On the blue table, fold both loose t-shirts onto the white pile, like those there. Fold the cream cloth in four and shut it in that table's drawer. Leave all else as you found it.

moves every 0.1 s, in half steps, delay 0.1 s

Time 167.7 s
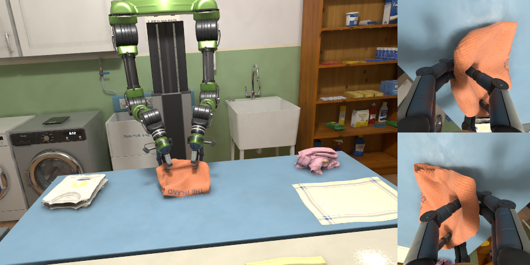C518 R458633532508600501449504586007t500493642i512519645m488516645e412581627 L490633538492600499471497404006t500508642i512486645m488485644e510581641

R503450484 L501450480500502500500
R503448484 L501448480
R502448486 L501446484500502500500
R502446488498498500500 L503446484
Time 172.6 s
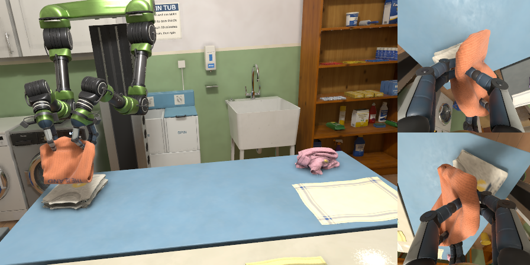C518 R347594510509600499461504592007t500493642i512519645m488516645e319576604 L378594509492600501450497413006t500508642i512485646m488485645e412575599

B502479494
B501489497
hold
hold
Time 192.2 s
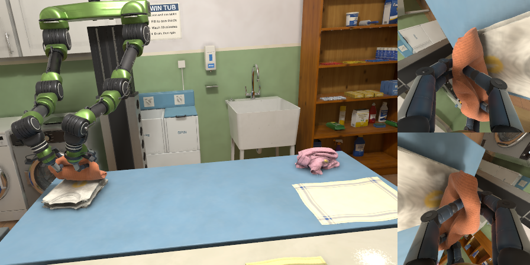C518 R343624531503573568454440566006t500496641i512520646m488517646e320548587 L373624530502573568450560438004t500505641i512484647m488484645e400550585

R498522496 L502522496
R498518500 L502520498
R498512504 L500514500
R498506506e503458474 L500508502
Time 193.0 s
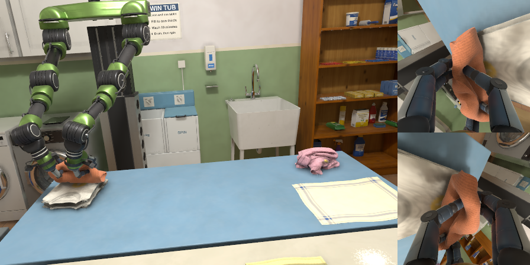C518 R343628529503573568454440566006t500496641i512520646m488517646e321536579 L373628528502573568450560438004t500505641i512484647m488484645e399540578

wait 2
R498496508
hold
R500500506496500500500e496528516 L500498508496500500500
R500504504490500500500 L500502506488500500500
R500510506482500500500 L502506508482502500500
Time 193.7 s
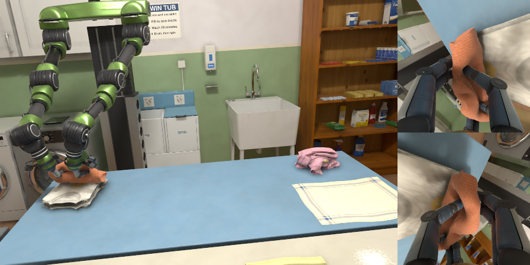C518 R343628529503574567454441567006t500496641i512520646m488517646e320540582 L373629528502574567450559437004t500505641i512484647m488484645e400544581

R498510510478500500500 L502508508478502500500
R498510510478502500500 L502508508478502500500
R498506506484502502500 L502506506484500500500
hold
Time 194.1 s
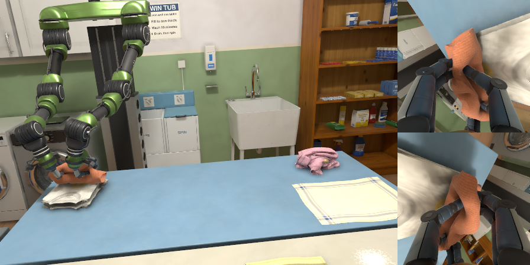C518 R343631529503581558455449573006t500496641i512520646m488517646e319555593 L373630528503581558449551431004t500505641i512484647m488484645e401556591

hold
R500500502 Lt500482490
hold
L500498504
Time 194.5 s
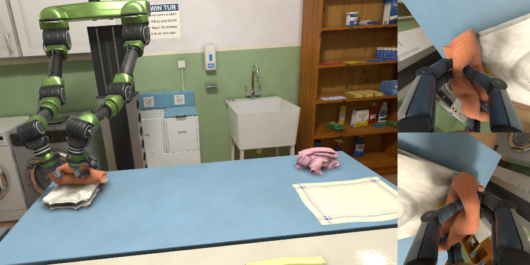C518 R343631529502582557455450574006t500495641i512520646m488517646e319556594 L374631528502582557449550430004t500505641i512484647m488484645e402557591

hold
Rt500516491i500484494m500481492 Lt500484491i500521491m500514494
Rt500500499i500495498m500494497 Lt500499498i500507496m500503498
Rt500475505i500513501m500514501 Lt500524504i500486500m500484501
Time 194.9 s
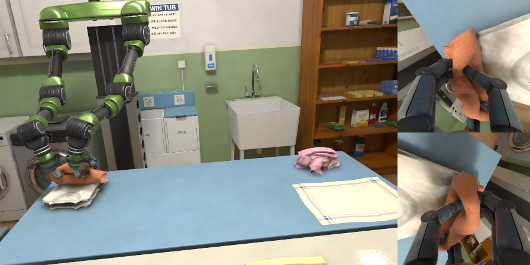C518 R343631529502582557455450574006t500495641i512520646m488517646e319556594 L374631528502582557449550430005t500505641i512484647m488484645e402557592

Rt500462504i500522501m500525500 Lt500535505i500474500m500474502
Rt500462503i500525501m500528501 Lt500537503i500470500m500472501
Rt500476500i500515500m500518500 Li500481499m500483500
Rt500492500m500507500 Lt500510499i500492499m500494499
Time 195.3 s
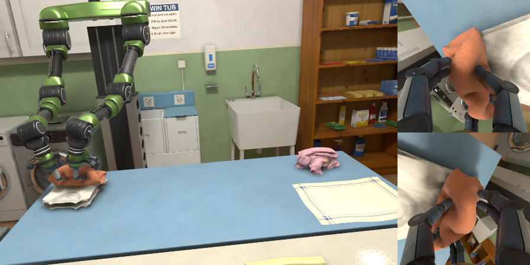C518 R343631529502582557456450574064t500459646i512540647m488540647e319556594 L374631528502582557449550430062t500540646i512460647m488460647e402557592

Ri500501500 Lt500502500i500499500m500499500
Lt500499500
Rt500501500
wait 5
R500496504
hold
hold
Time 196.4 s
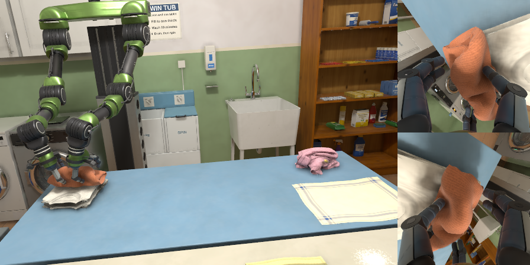C518 R343631529502582557456450574071t500456646i512543647m488544647e319556594 L374631528502582557449550430071t500544645i512457646m488457646e402557592

R500498504
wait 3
R500498504494500500500t500494500i500506500m500506500 L500496504496500500500t500506500i500494500m500494500
R500496506490500500500t500485500i500514500m500514500 L500494506490500500500t500514500i500486500m500486500
R502494508482500500500i500514500m500514500 L500494508482498500500t500514500i500486500m500486500
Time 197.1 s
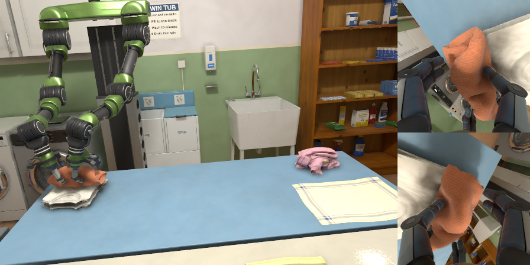C518 R343631529502584555456452576081t500451646i512548647m488548647e319558596 L374631528502583555449548429080t500549645i512452647m488452647e402559593

R504490510476502501500 L500492510476498501500
R504492510474502501500 L500492510472498501500
R504492510472504503500 L500492510472498501500
R502494508472504503500 L500494508472496501500
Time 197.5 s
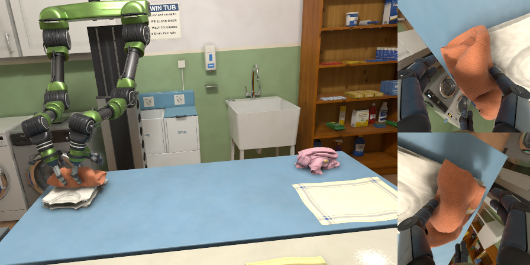C518 R344630530502590543457462582099t500441646i512558647m488558647e318566605 L374630529502590543450538422099t500559645i512443647m488442647e403567603

R502496508470502503500 L498496506472496499500
R502496508470502503500 L498498506470496499500
R502498506470502503500 L498498506470496499500
R504498506472504501500 L500500506470496501500
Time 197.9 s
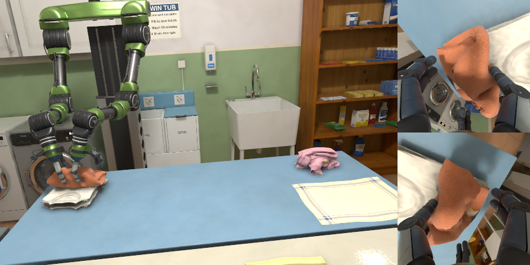C518 R344630530501596527458476588100t500441646i512558647m488558647e317572615 L373630529501596528452525416099t500559645i512443647m488442647e405573612

R502502506472504501500 L500502506472496501500
R502506506472504501500 L498506506472496501500
R502508506472504503500 L498508506472496501500
R502510506474504503500 L498510504474496501500
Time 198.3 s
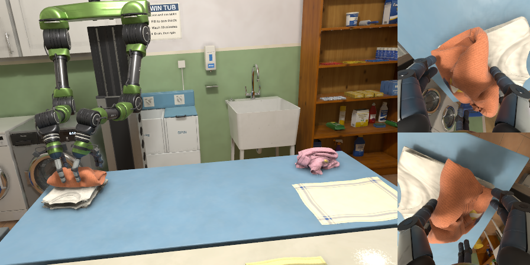C518 R344631530501599512461489591100t500441646i512558647m488558647e316576624 L373631529500599512454511412099t500559645i512443647m488442647e407577621

R502510504478504502500 L498510504478498500500
R502508504482504500500 L498508504482498500500
R502504502486502500500 L498506504488498500500
R500504504 L500502502492498500500
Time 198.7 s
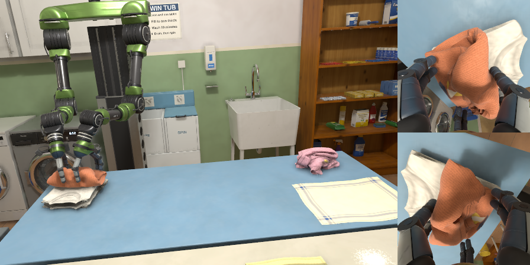C518 R345632530501600501463499593100t500441646i512558647m488558647e315579630 L373632529500600502455502411099t500559645i512443647m488442647e408579626

L500500502
hold
hold
hold
R500498496t500507500i500492500m500492500 L500498498t500491500i500508500m500508500
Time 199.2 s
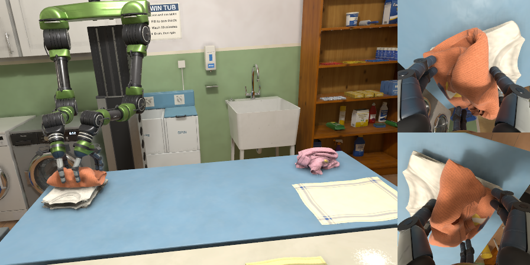C518 R345633531501600500462501593100t500441646i512558647m488558647e315579631 L373632529500600500455500410099t500559645i512443647m488442647e408579627

R500498490t500511500i500489500m500489500 L500500492t500488500i500512500m500512500
R500498482t500511500i500489500m500489500 L500500482t500488500i500512500m500512500
R499498476t500506500i500497500m500497500 L499500476t500497500i500502500m500502500
R499498472500502500500t500510500i500491500m500492500 L497498472t500487500i500509500m500510500
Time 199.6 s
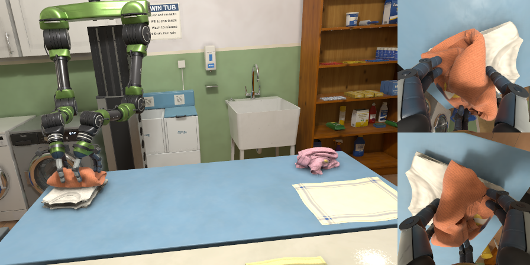C518 R345633528501600500462501593079t500452646i512548647m488548647e316578628 L373633527500600500455500410077t500547645i512453647m488453647e407578625

R499498470t500522498i500482499m500483499 L497498470t500498500i500502500m500502500
R499496470498502502500t500530494i500475497m500475497 L499498470496500500500t500487499i500510500m500510500
R497496470494500502500t500526493i500477496m500477496 L499496470492500500500t500502500i500501500m500501500
R497494470492500502500t500516496i500483497m500483497 L499494472490500500500i500499500m500499500
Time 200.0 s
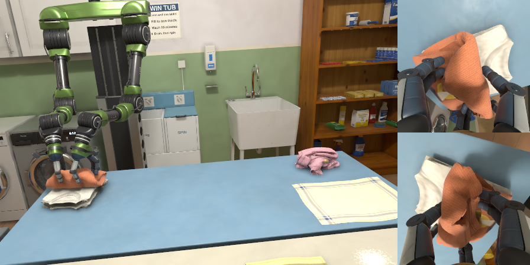C518 R345632523500600499463501593031t500479642i512526645m488526645e316576624 L372633522500600499455499410062t500539645i512460647m488460647e406577621

R497492472490500500500t500504501i500492500m500492500 L499492472490500500500i500497500m500497500
R497492476490500500500t500498503m500497501 L499490474490500500500t500503500i500498500m500498500
R500492478t500497503m500500502 L500492478
R500494484494500500500t500498502i500499501 L500494484494500500500
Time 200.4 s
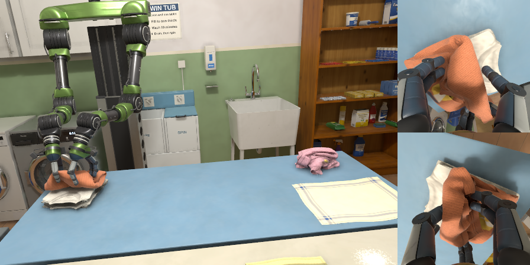C518 R344632518500600494463505593021t500481643i512519645m488519645e317576622 L372631517500600494455494411069t500544646i512457647m488457647e406576619

R500494488494500500500t500498501i500500501m500501501 L500496490
Rt500499501 L500496496
Rt500499501
Rt500499501m500501501
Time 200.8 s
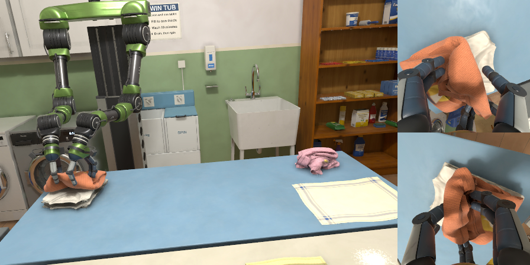C518 R344631516500600492463507593024t500479645i512520646m488520646e317575622 L372631516500600492455493411070t500544645i512457647m488457647e406576618

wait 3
Rt500497500i500502501m500502500
Rt500489501i500512502m500511501
Rt500479501i500522501m500521501
Rt500478500i500523500m500523500
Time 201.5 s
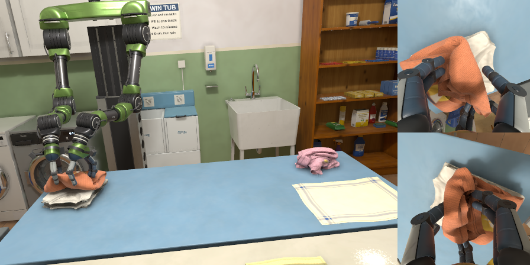C518 R344631516500600492463508593043t500469646i512529648m488529647e317575622 L372631515500600492455493411070t500544645i512457647m488457647e406576618

Rm500516499
hold
hold
hold
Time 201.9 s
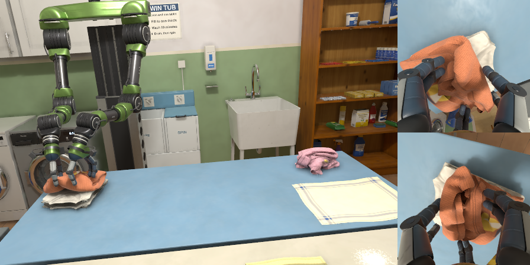C518 R344631516500600492463508593075t500454645i512545647m488545646e317575622 L372631516500600492455493411070t500544645i512457647m488457647e406576618

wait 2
R500498496 L500498496498500500500
R500498490498500500500 L500498488496500500500
R500498480496500500500 L500498478494500500500
R497498472494500500500 L497498470494500500500
R497498466494500500500 L497496466494500502500
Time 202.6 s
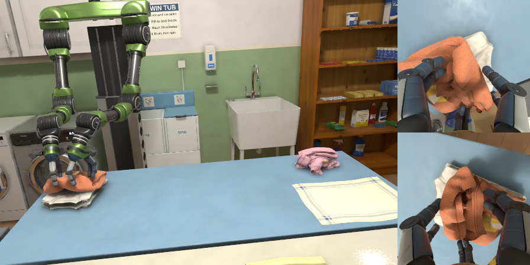C518 R344631514500600491463509593075t500453645i512545647m488545646e317574620 L372631513500600490455491411070t500544645i512457647m488457647e405575617

R497498464494500500500 L497496464492500502500
R499496464492500500500 L499498464492500500500
R499498466492500500500 L499498464492500500500
R499498464492500500500 L499498466492500500500
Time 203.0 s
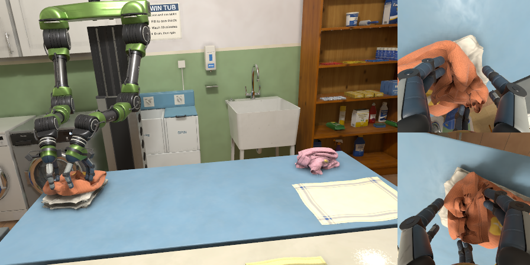C518 R344631508499599487463512592075t500453645i512545647m488545646e318572616 L372631507499599487455488411070t500544645i512457647m488457647e405573613

R499500466490500500500 L499498466490500500500
R497500464488500500500 L497500464488500500500
R497502464488500500500 L497502464488500500500
R497502464488500500500 L499502464488500500500
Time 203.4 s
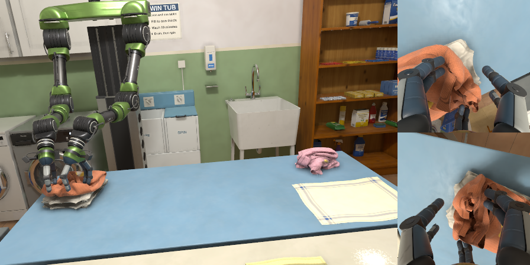C518 R344631502499598482463516592075t500453645i512545647m488545646e318570612 L372631501499598482455483412070t500544645i512457647m488457647e404571609

R497502464488500500500 L499502464488500500500
R497502464488500500500 L499502464488500500500
R497502466490500500500 L499502464488500502500
R497502464490500500500 L499500464490500502500
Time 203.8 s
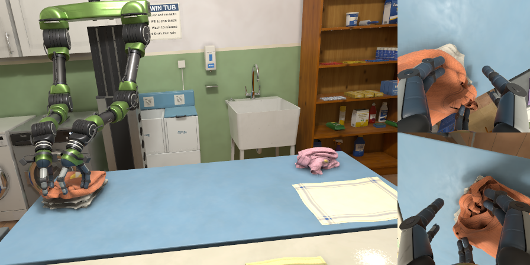C518 R343632496499597476463522590075t500453645i512546647m488545646e319568608 L371632494499597476455478413070t500544645i512457647m488457647e403569606

R495500464490500500500 L501502466490500500500
R495500466490500502500 L501500464490500500500
R495498466488498502500 L503500466490502500500
R491492470490496502500 L505492468490504500500
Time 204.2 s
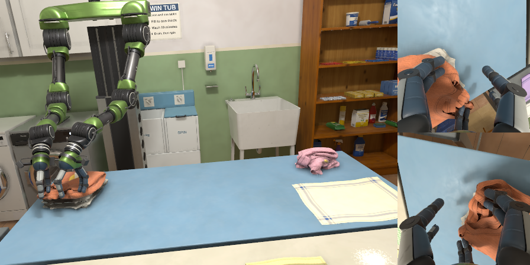C518 R343632490499596471463526589075t500453645i512546647m488545646e319565604 L371632488498596471455473415070t500544645i512457647m488457647e403566601

R487484472494492502500 L509484472492508498500
R486476480496490502500 L514474480496508498500
R484470486498490502500 L516468486498508496500
R484466492500492502500 L516466492500508496500
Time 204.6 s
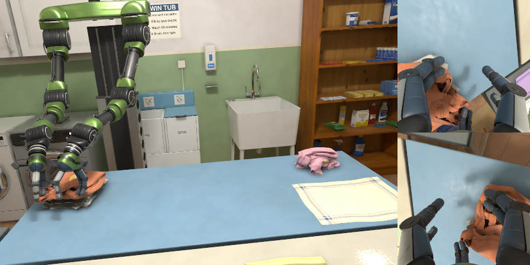C518 R341630485499595468459529587075t500453645i512546647m488545646e318563601 L373630483498594467452470417070t500544645i512457647m488457647e403564599

R482462494500494502500 L516464494500508498500
R484462496500494502500 L516462496500506498500
R484462498500494502500 L518462498500506498500
R484462500500494502500 L516462500500506498500
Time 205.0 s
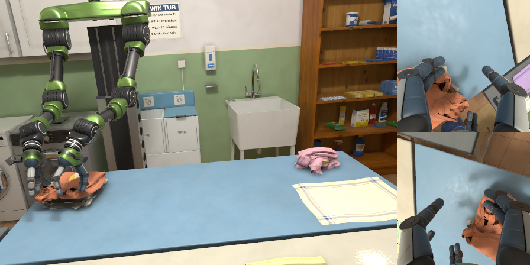C518 R338625484499595468455528585075t500453645i512546647m488545646e317563601 L376624482498594467448471419070t500544645i512457647m488457647e405564599

R484462500500496502500 L516464500
R484468502500496502500 L514468500500504498500
R486472502 L514472500
R490478502 L510478502
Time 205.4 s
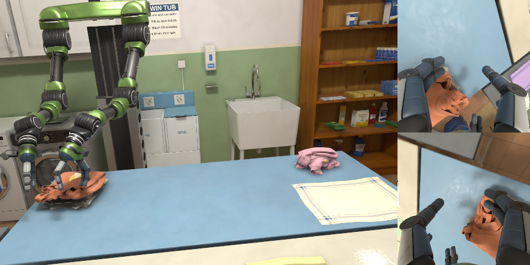C518 R336619483499595468453528584075t500453645i512546647m488545646e315564602 L378619481498594467446472421070t500544645i512457647m488457647e406564599

R494484502500498500500 L508482502500502500500
R496488502
hold
hold
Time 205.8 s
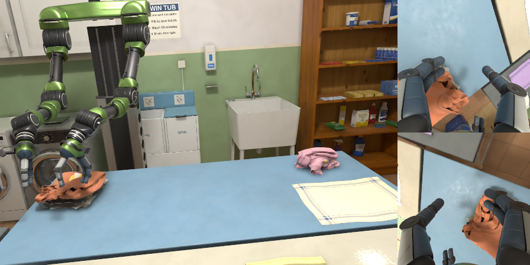C518 R334617483499595468452528583075t500453645i512546647m488545646e315564602 L379617481498594467445472421070t500544645i512457647m488457647e406564599

R500498504
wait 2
R498498506500498502500t500504500i500496500m500496500 L496498510502500500500t500496500i500504500m500504500
R496496508502496502500t500512500i500488500m500488500 L490498520504502498500t500488500i500512500m500512500
R492496514504494502500t500512500m500488500 L485500534508502498500t500488500m500512500
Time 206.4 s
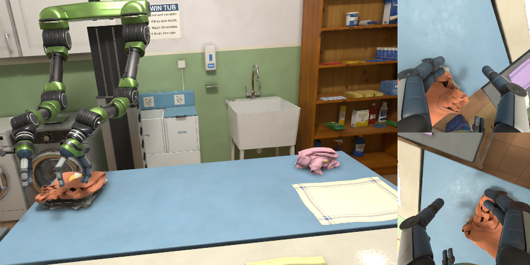C518 R334617483499595468452527583072t500455645i512544647m488544646e315564602 L379617482498595468445472421067t500542646i512459647m488458647e406565599

R488494518504492500500t500512500i500488500m500488500 L479502542512502498500t500488500i500512500m500512500
R484492522504490500500t500503500i500498500m500498500 L477506548516502498500t500497500i500502500m500502500
R483492526506488502500t500512498i500491499m500491499 L475508551518502498500t500488497i500509498m500509498
R479490528506486502500t500502500i500498500m500499500 L475510551518504498500t500498500i500502500m500502500
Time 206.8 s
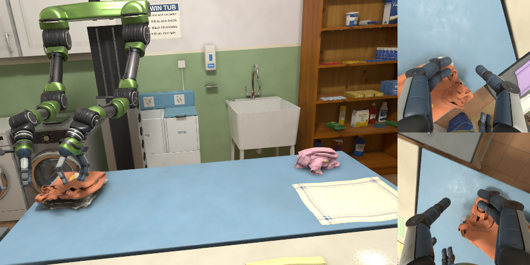C518 R332616486500595470448525581049t500467646i512533647m488533646e313565604 L376618488499597474444478420044t500531646i512470647m488469647e405566602

R477490533506486502500t500511497i500490498m500491498 L473512551520504498500t500489497i500509498m500509498
R473488537506486502500t500499501i500498500m500499501 L475518549522504498500t500501501i500501501m500501501
R469488541508484502500t500507499i500494499m500494499 L475520547522502498500t500494499i500505499m500505499
R467486541508482504500t500496502i500502501m500501501 L475524543520500498500t500504502i500499501m500499501
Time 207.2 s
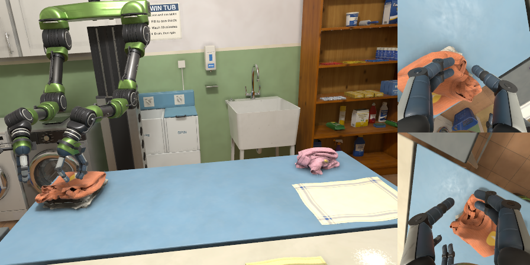C518 R329615491501596473441522578036t500474644i512526646m488527646e311568607 L372620496500599485442488420031t500523644i512476646m488475646e404567603

R465488543508482504500t500497501 L477524538518496500500
R463488543508482504500 L481528532514494500500
R463486545506482504500 L485532528512494502500
R463486547506482504500 L488536520512494502500i500499500
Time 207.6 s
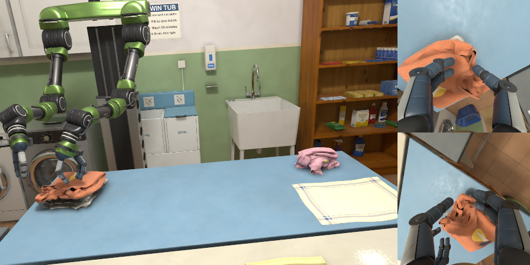C518 R323613498501597477433518572039t500471646i512528647m488527646e308570610 L368625502501600494443496418034t500526646i512475647m488475646e402567603

R467486547504482504500 L492538514510496502500
R473488543504484504500 L496536508
R477490536502488504500 L498534506
R485492528502492502500 L500528504
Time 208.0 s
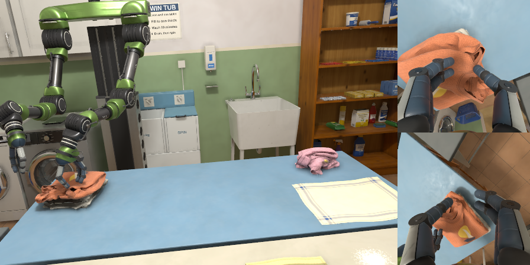C518 R318611505501598480426515566039t500471646i512528647m488527646e306572614 L367631504500600500445500416035t500526646i512475647m488475647e401565602

R488494522 L500522504
R494496514 L502512502
R498496508500498500500 L502506502
hold
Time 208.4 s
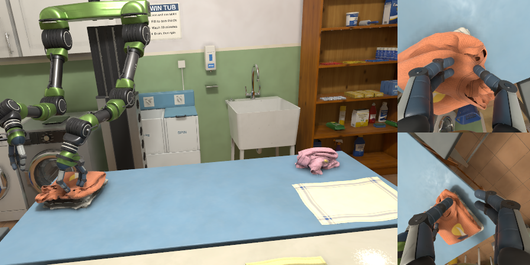C518 R316611508501598480425514564039t500471646i512528647m488527646e305573616 L367634504500600500445500416035t500526646i512475646m488475647e401565601

hold
R500498502
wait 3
L500502502
L500506502
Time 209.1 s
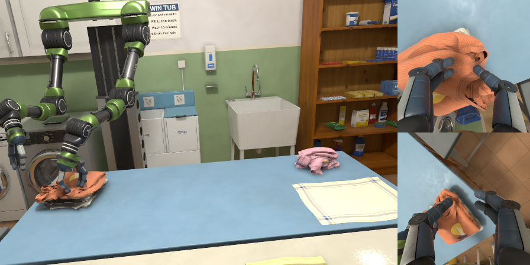C518 R316610508501598480424514564039t500471646i512528647m488527646e305573616 L367635504500600500445500416035t500526646i512475646m488475647e401565601

L500510502500498500500
L500512502
L502512502
L502512502
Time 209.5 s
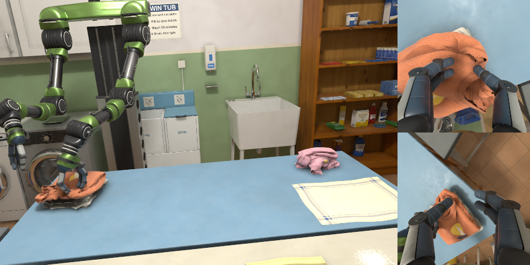C518 R316610508501598480424514564039t500471646i512528647m488527646e305573616 L367637504500600500446500416035t500526646i512475646m488475647e401565601

L502512502
L502514504
L502514504
L500496502i500499501
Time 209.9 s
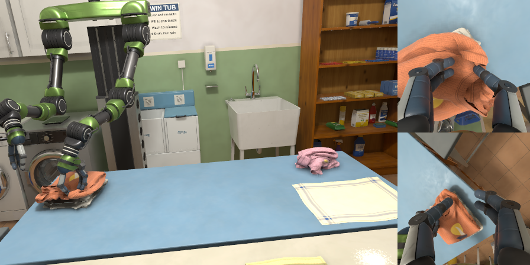C518 R316610508501598480424514564039t500471646i512528647m488527646e305573616 L367638504500600500446500416034t500526646i512475646m488475646e401564600

hold
hold
Lt500501500
hold
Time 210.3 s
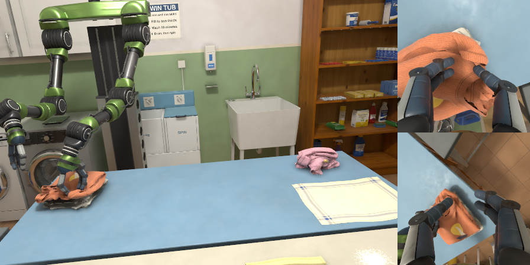C518 R316611508501598480424514564039t500471646i512528647m488527646e305573616 L367638504500600500446500416034t500526646i512475647m488475647e401564600

L502500504
Li500499500
L504500504
L508500504
